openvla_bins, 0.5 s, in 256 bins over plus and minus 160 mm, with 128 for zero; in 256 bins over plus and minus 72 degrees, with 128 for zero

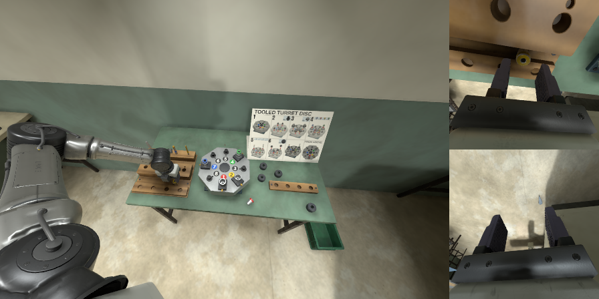R 419 388 168, 0 59 80, 100 3 -2, 61. L -261 143 756, 0 59 81, 100 7 -6, 41. Base. Head 40 54. Camera 766, 0 -59 -80

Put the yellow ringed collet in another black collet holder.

128 128 128 128 128 128 164 127 132 133 128 128 128 112 128 128 128 128 128
